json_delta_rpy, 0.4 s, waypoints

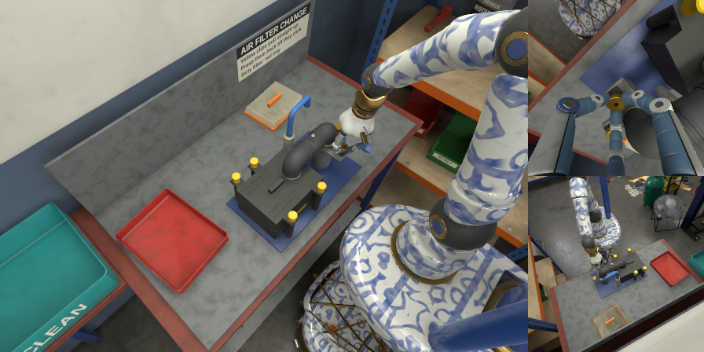R 382 -122 981, 8 4 -100, 94 34 9, 20, tips 0 -18 146, 16 9 146, -15 9 146. Base. Camera 160 459 1725, 36 -39 -85, -73 -69 1

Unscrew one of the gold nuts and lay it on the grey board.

{"arm": {"position": {"x": -0.2, "y": -7.0, "z": 18.0}, "rotation": {"roll": 0.0, "pitch": 0.0, "yaw": -0.1}, "grip": 0.03, "thumb": {"thumb_x": 0.0, "thumb_y": 8.9, "thumb_z": -4.1}, "index": {"index_x": -11.6, "index_y": -6.3, "index_z": -6.1}, "middle": {"middle_x": 12.4, "middle_y": -6.8, "middle_z": -6.3}}}
